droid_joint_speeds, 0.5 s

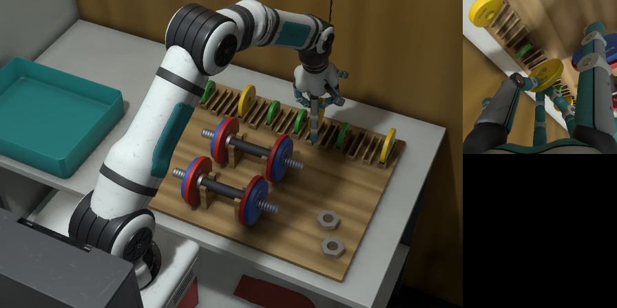R joints 12 42 84 4 42 -104, 721 -124 191, 22 0 -98, 0 100 0, 7, tips 0 -12 145, 101 -33 140, 6 10 146, -6 9 146, -100 -33 140. Torso joints 737. Base. Camera -482 -537 1354, 60 33 -73, 45 -89 -3

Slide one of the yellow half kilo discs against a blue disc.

[0.18, -0.29, 0.68, 0.11, -0.37, -0.29, 0.93, 0.000, 0.000, 0.000, 0.000, 0.000, 0.000, 0.000, 0.000, 0.000, 0.000, 0.000, 0.000, 0.000, 0.000, 0.000, 0.000, 0.000, 0.000, 0.000]
